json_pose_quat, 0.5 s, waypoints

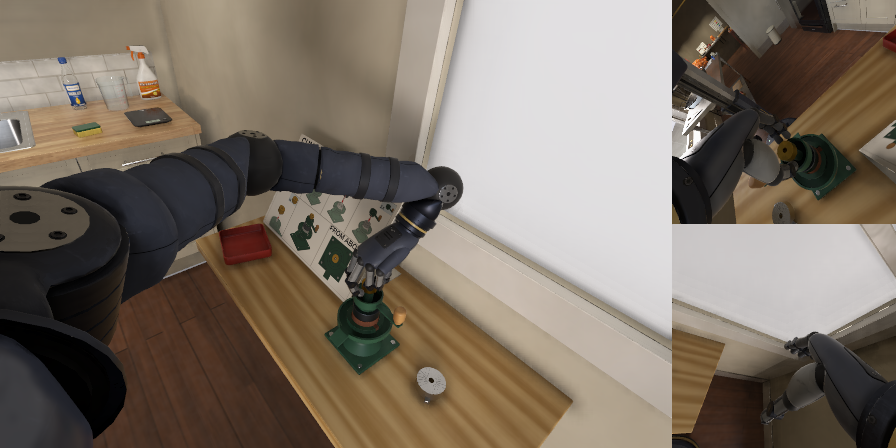R 546 18 549, 0 0 -100, 100 0 0, 96, tips 15 -12 123, 21 106 124, 4 106 125, -13 107 122, -28 104 102. L 441 432 179, 0 0 -100, 99 12 0, 36, tips 15 -21 124, 24 -73 125, 6 -72 126, -10 -40 66, -21 -39 60. Camera 195 12 661, 30 75 -59, 94 -34 5
{"right": {"position": [0.546, 0.018, 0.549], "rotation": [0.000, 0.707, 0.707, 0.000], "gripper": 0.096, "thumb": [0.015, -0.012, 0.123], "index": [0.021, 0.106, 0.124], "middle": [0.004, 0.106, 0.125], "ring": [-0.013, 0.107, 0.122], "little": [-0.028, 0.104, 0.102]}, "left": {"position": [0.441, 0.432, 0.179], "rotation": [0.002, -0.663, -0.749, 0.000], "gripper": 0.036, "thumb": [0.015, -0.021, 0.124], "index": [0.024, -0.073, 0.125], "middle": [0.006, -0.072, 0.126], "ring": [-0.010, -0.040, 0.066], "little": [-0.021, -0.039, 0.060]}}

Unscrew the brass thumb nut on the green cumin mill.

{"right": {"position": [0.547, 0.017, 0.549]}, "left": {"position": [0.441, 0.431, 0.179], "rotation": [0.003, -0.662, -0.750, -0.001], "gripper": 0.024, "thumb": [0.015, -0.026, 0.124], "index": [0.024, -0.065, 0.125], "middle": [0.007, -0.066, 0.125], "little": [-0.021, -0.039, 0.059]}}
